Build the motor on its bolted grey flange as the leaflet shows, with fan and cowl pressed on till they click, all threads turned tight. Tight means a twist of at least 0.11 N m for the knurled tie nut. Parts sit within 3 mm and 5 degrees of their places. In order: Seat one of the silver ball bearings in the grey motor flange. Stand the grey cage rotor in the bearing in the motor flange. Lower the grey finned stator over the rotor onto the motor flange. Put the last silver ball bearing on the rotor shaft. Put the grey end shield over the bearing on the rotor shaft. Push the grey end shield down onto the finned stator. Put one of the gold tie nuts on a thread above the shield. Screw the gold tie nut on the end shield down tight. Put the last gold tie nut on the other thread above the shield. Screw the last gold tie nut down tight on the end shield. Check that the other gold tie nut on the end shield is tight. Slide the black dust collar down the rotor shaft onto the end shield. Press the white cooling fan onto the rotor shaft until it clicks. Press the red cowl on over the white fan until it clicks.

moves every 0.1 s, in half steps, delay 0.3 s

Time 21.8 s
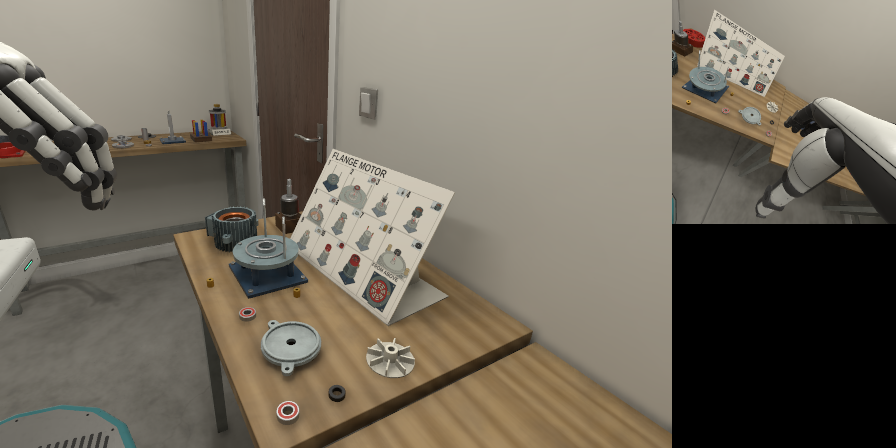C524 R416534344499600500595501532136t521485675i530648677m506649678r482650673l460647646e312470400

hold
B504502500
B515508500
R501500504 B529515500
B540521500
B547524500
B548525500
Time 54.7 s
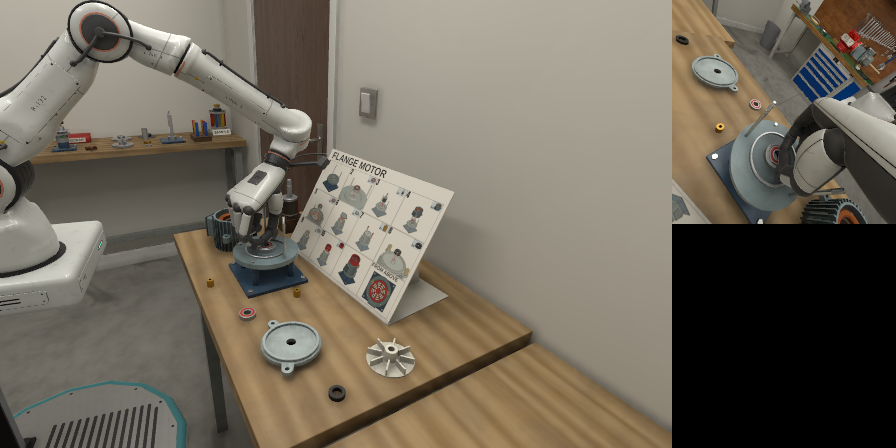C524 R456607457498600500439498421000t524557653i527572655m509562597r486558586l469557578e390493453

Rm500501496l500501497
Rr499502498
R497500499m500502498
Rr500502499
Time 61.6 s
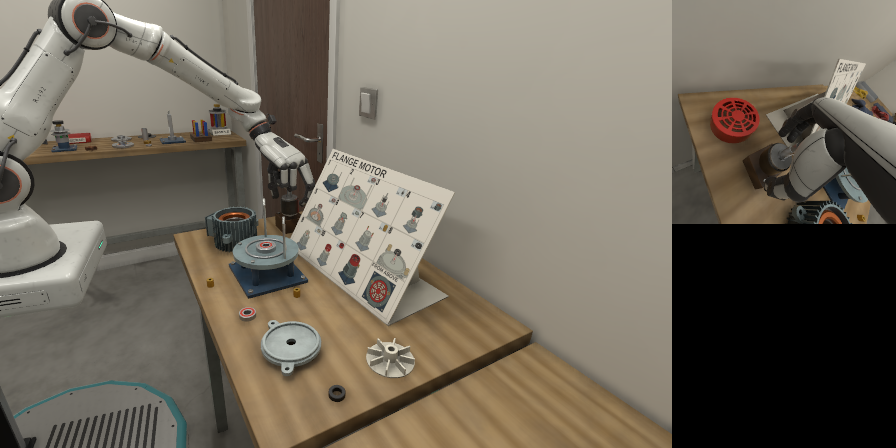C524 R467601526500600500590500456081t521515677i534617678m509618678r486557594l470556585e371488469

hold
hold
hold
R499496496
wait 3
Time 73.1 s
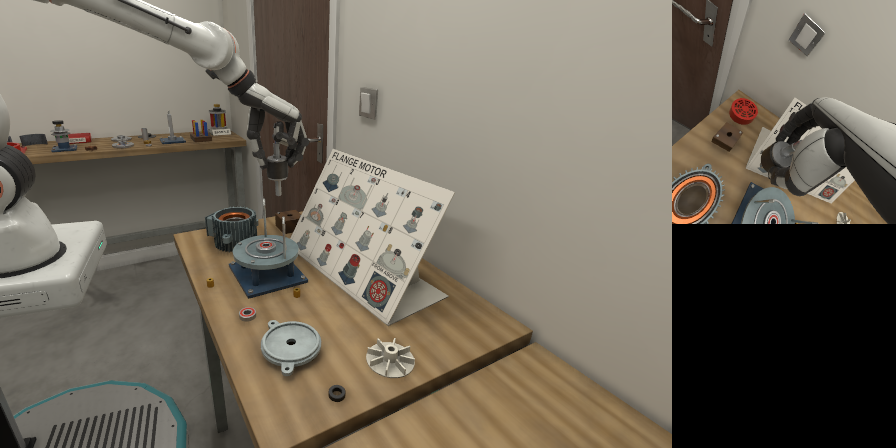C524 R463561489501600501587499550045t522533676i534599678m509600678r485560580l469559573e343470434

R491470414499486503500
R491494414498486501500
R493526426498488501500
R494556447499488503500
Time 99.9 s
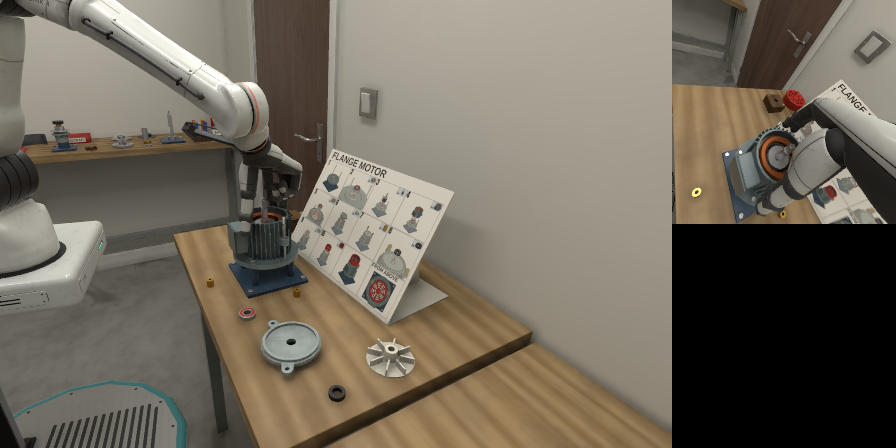C524 R459585456494600504530498595136t522486676i533646678m509648678r486557593l470556583e366476428

R497444499
R499446498
R498458501
R498472501
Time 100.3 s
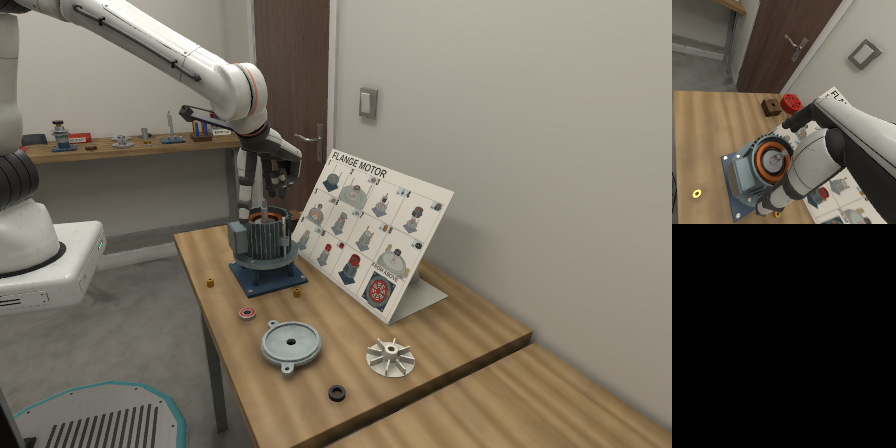C524 R459578456494600504530498595136t522486676i533643679m509648678r486557594l470556584e363474428

hold
hold
hold
hold
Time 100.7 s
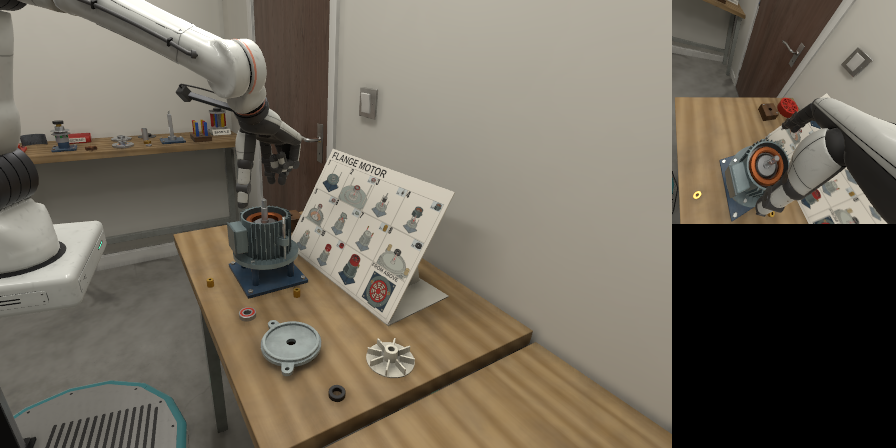C524 R459569456494600504530498595136t522486676i533642679m509648678r486557594l470556584e360473428

hold
Rt500499500i499506498m500490500
Ri495506498m498458492
Ri491506498m498426464
Rt500499500i491504498m500430441
Ri494502499m503460440
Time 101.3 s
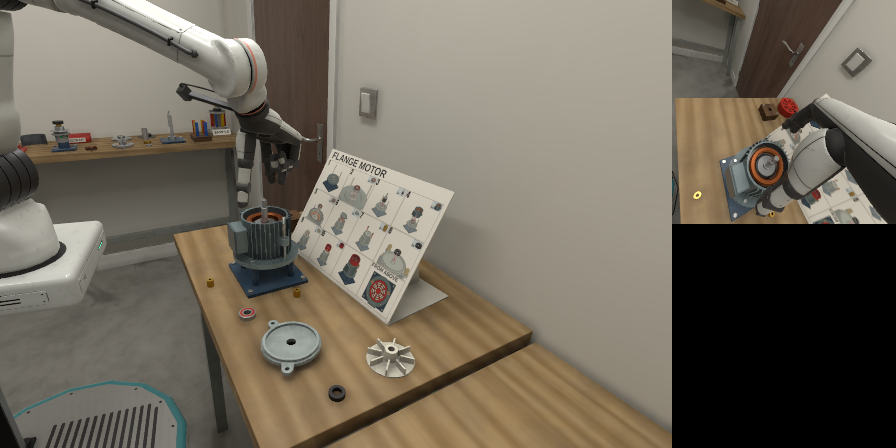C524 R459569456494600504530498595136t522485675i532643679m509642678r486557594l470556584e360473428

Ri497501499
hold
Rm500499495
Rm500500498
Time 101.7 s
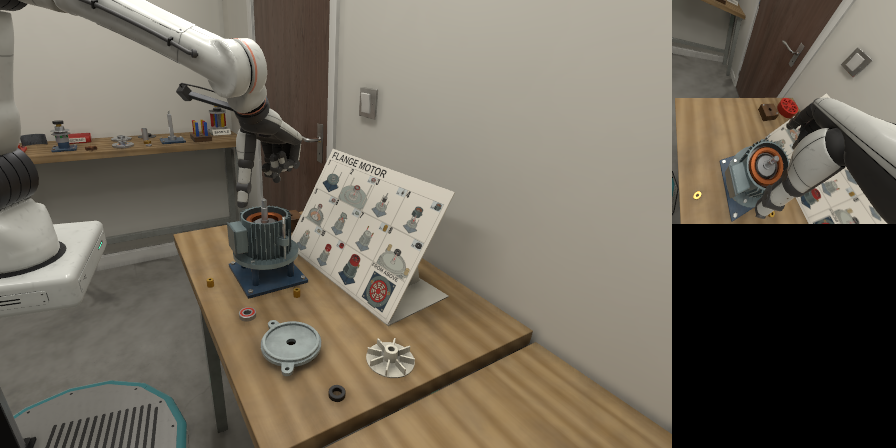C524 R459569456494600504530498595099t522484675i522648677m508563614r486557594l470556584e360473428

hold
R499492496t500511501i500496500
R499482490500502500500t500516501i500491500
R496480470499506498500t499516501i499492500
R490492442499514498500t499513500i499494498
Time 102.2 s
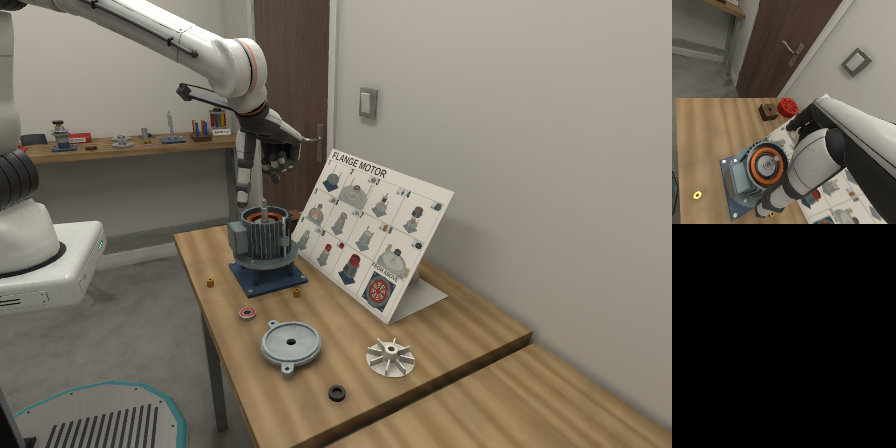C524 R459569456494600504530498595097t522484675i522643678m509562606r486557594l470556584e360473428

R489508419499522498500t500513500i500493499
R489524408499530498500t500514500i500490500
R489534408499534498500t500512500i500488500
R489542413497538499500t500510498i500488500
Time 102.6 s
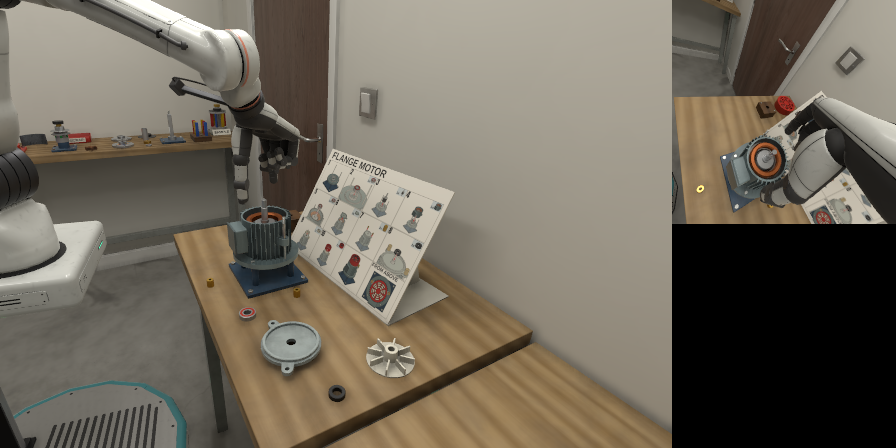C524 R459566450495600504535498594073t521502677i521632678m509562606r486557594l470556584e357473427

R490548423497540497500t500509493i500489497
R490558429497540497500t500510486i500488488
R492568439495540498500t501507486i502488480
R496578451495542498500t500503492i502491483
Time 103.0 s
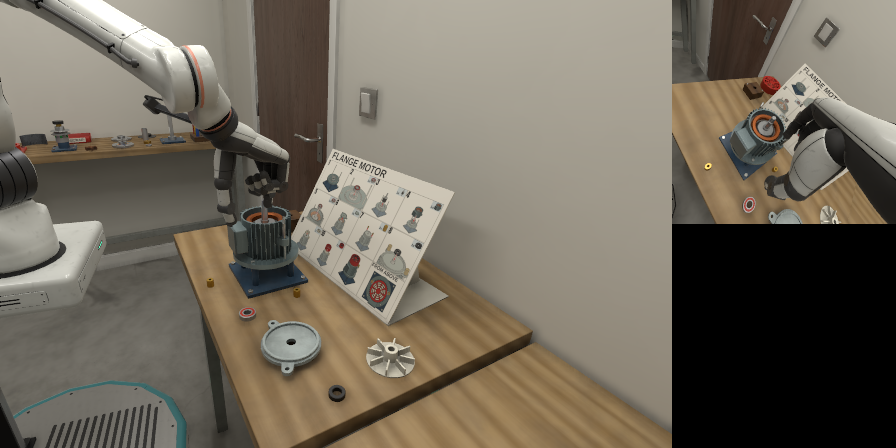C524 R457573430497600506557497582050t521518676i521618678m509562606r486557594l470556584e352471424

R496584465495540498500t501504491i501497491
R497592473495538498500t501504495i500498497
R498594482495534498500t501503495i500499499
R497590492495528498500t502501498
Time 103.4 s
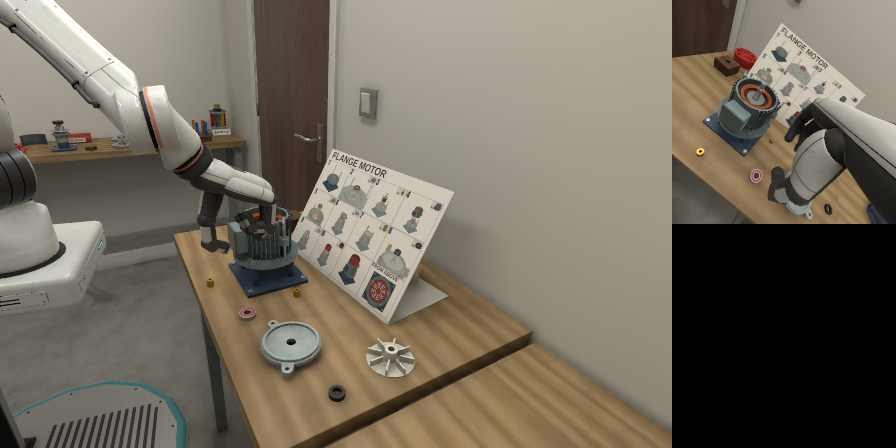C524 R456586418499600505577497564032t522529662i522603662m509562606r486557594l470556584e351471423

R497580499495522498500t501500499
R498568501495514498500t500500499
R498552501497508497500t499500500
R499534503
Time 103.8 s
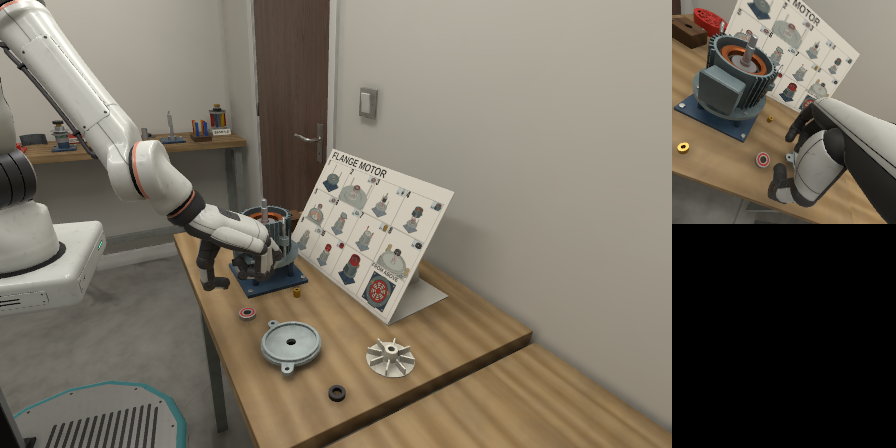C524 R455608412501600503592498539027t523532655i523600656m509562606r486557594l470556584e357473421

R499518503
R498506501
hold
hold
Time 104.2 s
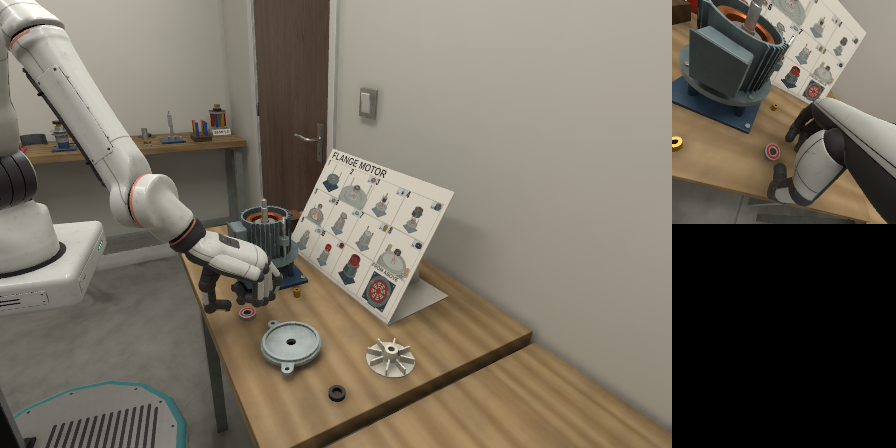C524 R455619412502600501595498532027t524532655i523600656m509562606r486557594l470556584e363475419

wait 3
R501500502
R501500504
hold
hold
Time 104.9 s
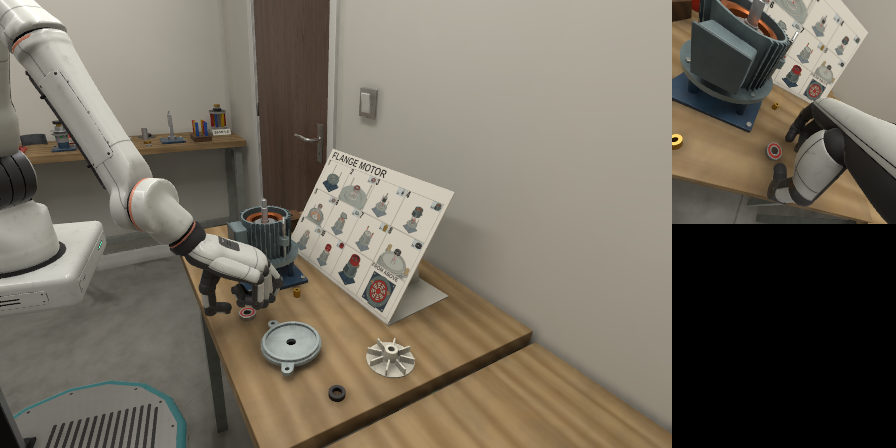C524 R455620412502600501595498532027t523532655i523600656m509562606r486557594l470556584e364476419

hold
R498500501
R499504503
R499508504501500502500
R502508506
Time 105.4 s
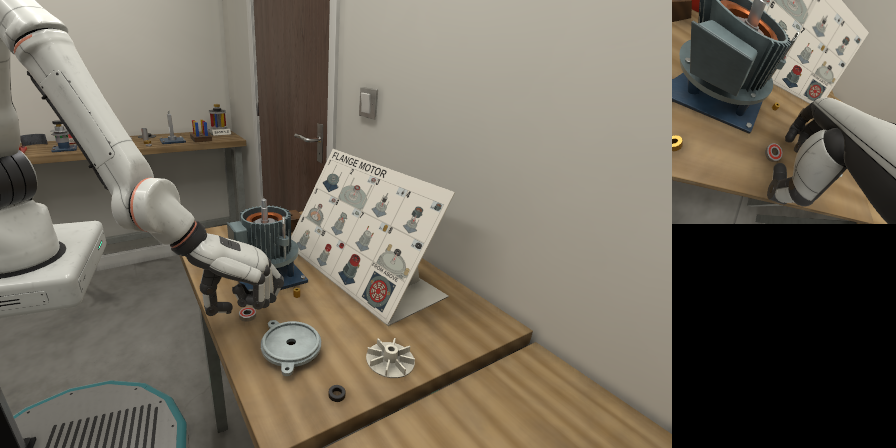C524 R456621413502600501595498532027t523532655i523600656m509562606r486557594l470556584e364476419

R502508506
R499508504
R499508504
R499508504
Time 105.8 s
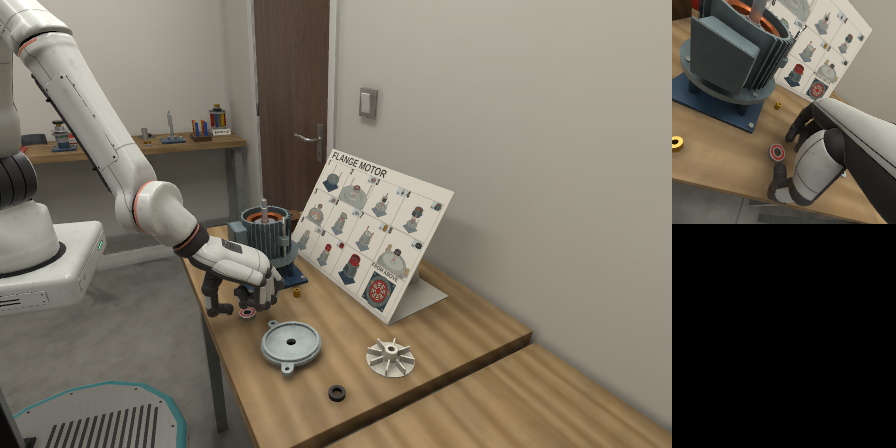C524 R456622413501600501595498532027t523532655i523600656m509562606r486557594l470556584e366476418

R499508504
R499508503
R500510500
R500510500
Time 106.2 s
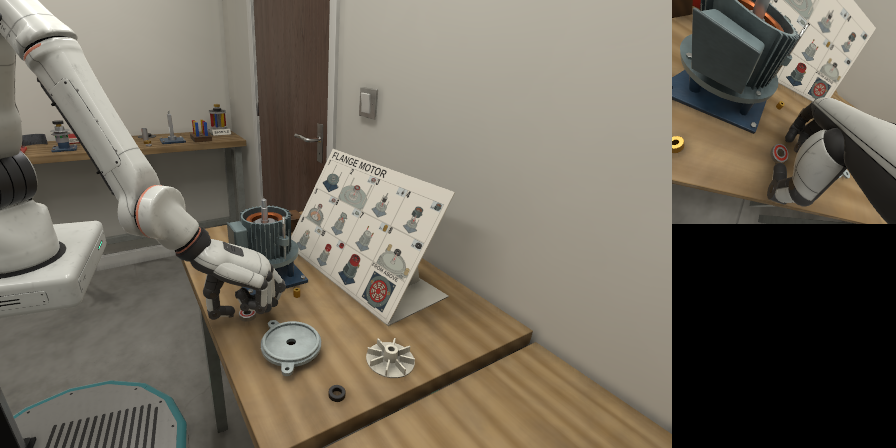C524 R456625414501600501595498532027t523532655i523600656m509562606r486557594l470556584e367477418

R500510500
R498508501
R498498501
hold
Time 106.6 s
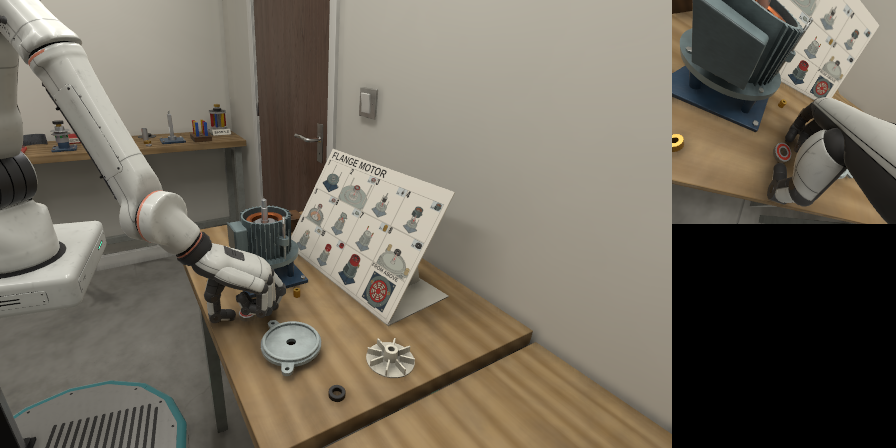C524 R456627415501600501595498532027t523532655i523600656m509562606r486557594l470556584e369478418

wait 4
Rt500503500
Rt501507500i501495500
hold
Ri501495500
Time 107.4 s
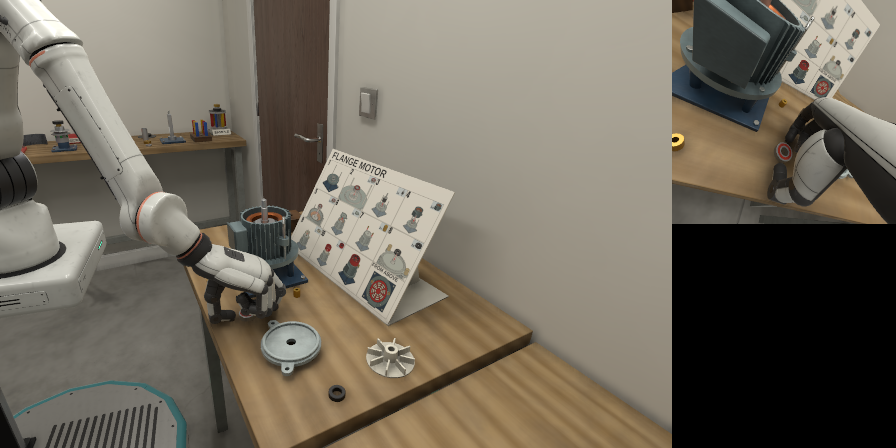C524 R456627415501600501595498532027t523532655i523600656m509562606r486557594l470556584e370478417

Rt500502500i500495500
Ri500495500
Rt500502500i500495500
R500502500t500498500i500499500
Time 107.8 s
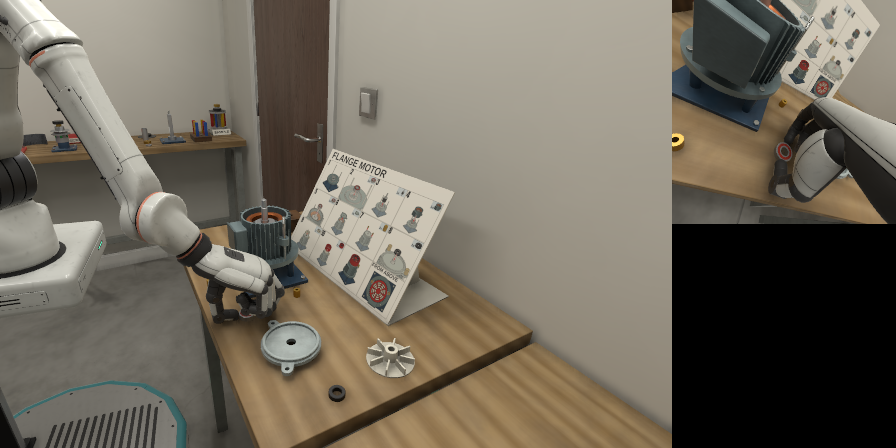C524 R456627415501600501595498532018t524539655i524595656m509562606r486557594l470556584e370478417

R500506500t500501499i500498499m500500498r500500498l500500499
R497508499t500503498i500497498m500499495r500500496l500500496
Rr500500496l501500496
Rt500504500i500496500m500500495r500500496l501501496
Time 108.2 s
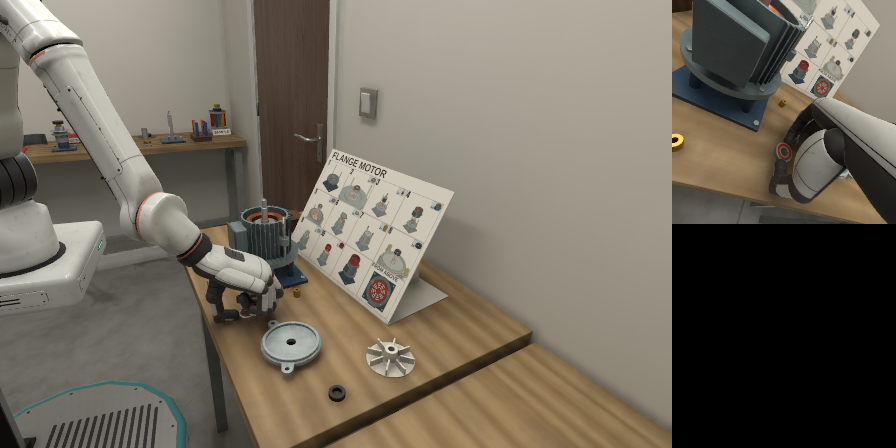C524 R456627415502600501595498532016t524539655i524592656m509562606r486557594l470556584e370478417

R498506501498500501500m500500495r500500496l501501496
hold
Rm500500496r500501496l500501497
Rm500500496r500501496l500501497
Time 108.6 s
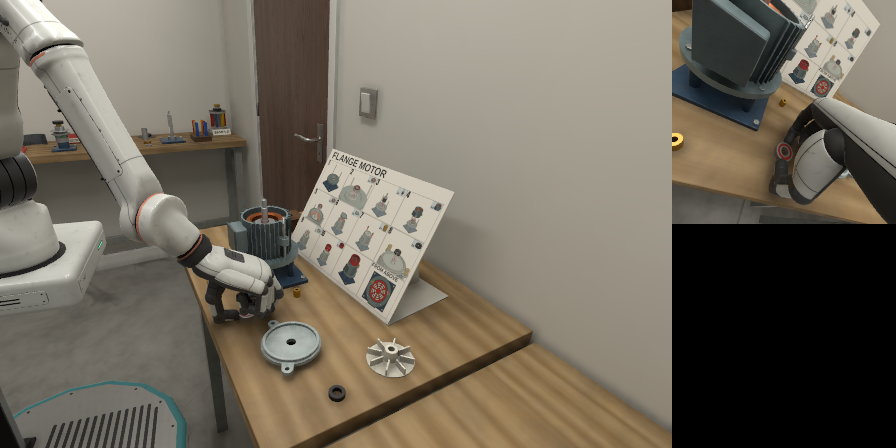C524 R456628415502600501595498532015t524540654i525591655m509561599r486557589l470557580e370478417

hold
R500500500m501500496r499501496l500501497
R498498501
R497496499t501505499m500501497r499502498l500501498
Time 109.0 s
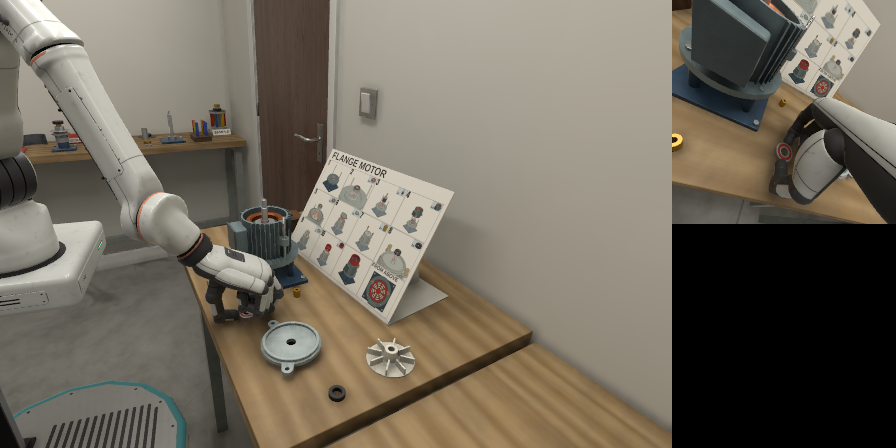C524 R456627415502600501595498532015t524539654i525591656m509561594r486557584l470558575e370478418

R497484499
R498470501i501496498m500502499r500502499
R498444505
R500416511r500502499
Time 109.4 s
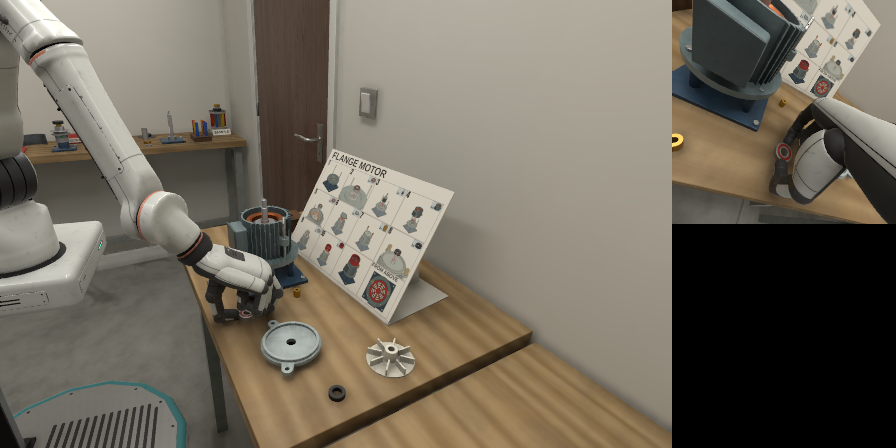C524 R456627415501600500595499532015t524540655i524591657m509562590r486559581l469559573e370478418

R501394521
R501386534
R503386550501498502500
R503392564
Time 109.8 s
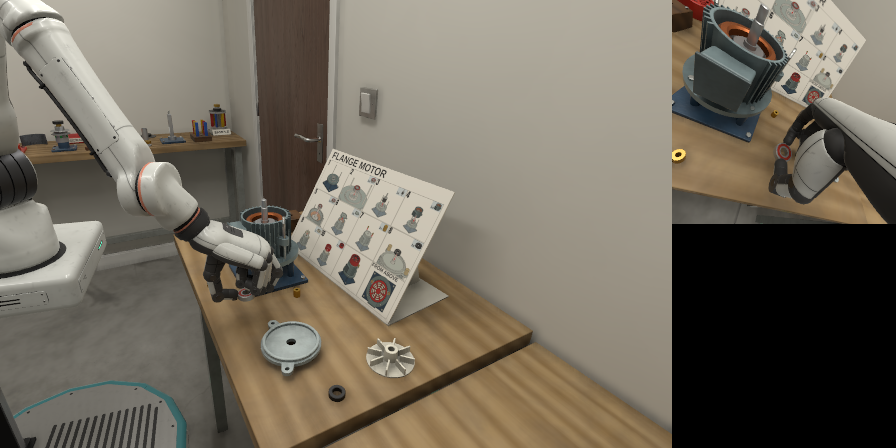C524 R456613416502600500595498532016t525540655i525591656m509564589r486561580l469559572e360474421

R505402581501498502500
R507412593
R508424595502498499500
R506440589
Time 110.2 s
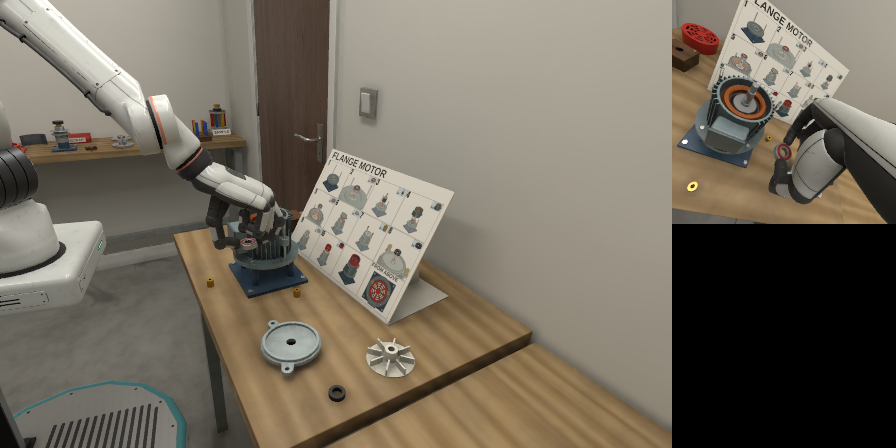C524 R457589428502600500595498532016t525540655i525591656m509564589r486561580l469559572e342470428

R506458578
R506476566503498501500
R503494545
R500510525
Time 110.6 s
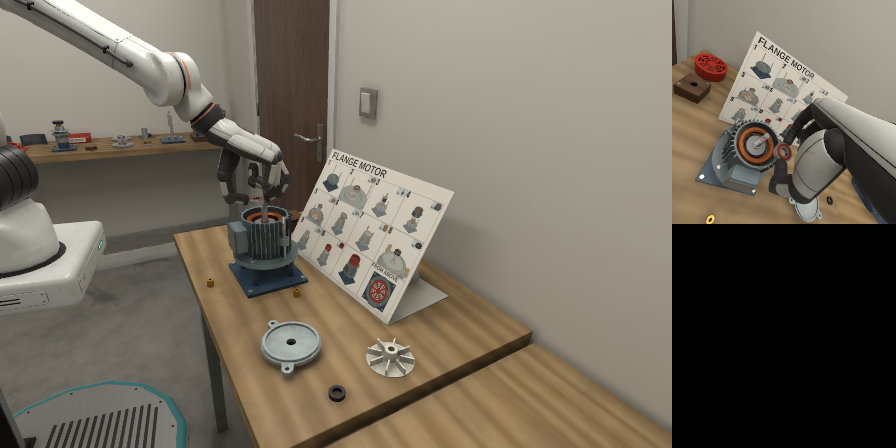C524 R458574447502600499594498533016t525540655i525591656m509564589r486561580l469559572e333469430

R500514511
hold
hold
hold
